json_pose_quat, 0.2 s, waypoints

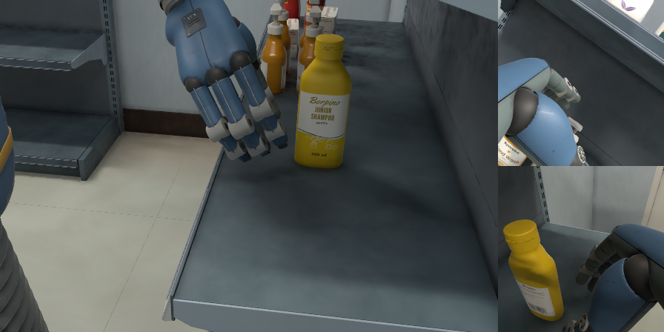R 627 90 1019, 52 5 -85, 11 -99 0, 71, tips 27 25 198, 37 123 200, 7 122 200, -22 124 194. L 539 393 1154, 69 -68 -25, -73 -64 -25, 154, tips 26 17 196, 37 -167 199, 7 -168 200, -22 -169 194. Camera 690 -714 1409, -10 86 -50, 99 13 3
{"right": {"position": [0.627, 0.090, 1.019], "rotation": [0.013, -0.961, -0.055, -0.272], "gripper": 0.071, "thumb": [0.027, 0.025, 0.198], "index": [0.037, 0.123, 0.200], "middle": [0.007, 0.122, 0.200], "ring": [-0.022, 0.124, 0.194]}, "left": {"position": [0.539, 0.393, 1.154], "rotation": [0.157, 0.686, -0.395, 0.590], "gripper": 0.154, "thumb": [0.026, 0.017, 0.196], "index": [0.037, -0.167, 0.199], "middle": [0.007, -0.168, 0.200], "ring": [-0.022, -0.169, 0.194]}}

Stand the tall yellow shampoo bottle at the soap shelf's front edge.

{"right": {"position": [0.668, 0.094, 1.004], "rotation": [0.015, -0.960, -0.056, -0.275], "gripper": 0.067, "thumb": [0.027, 0.030, 0.198], "index": [0.037, 0.119, 0.199], "middle": [0.007, 0.121, 0.199], "ring": [-0.022, 0.123, 0.194]}, "left": {"position": [0.539, 0.394, 1.155], "rotation": [0.157, 0.685, -0.396, 0.591]}}
